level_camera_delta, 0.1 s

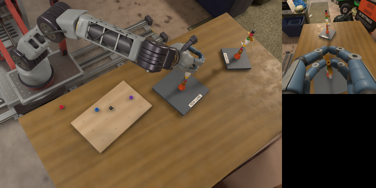R 280 793 619, 70 57 44, 53 1 -85, 0, tips 18 -8 146, 18 6 146, -18 10 147, -18 -14 147. Camera 1011, 9 86 50, 99 -11 0

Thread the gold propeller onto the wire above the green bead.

R500506500500500500500t500502499i500498499m500493498r500507498
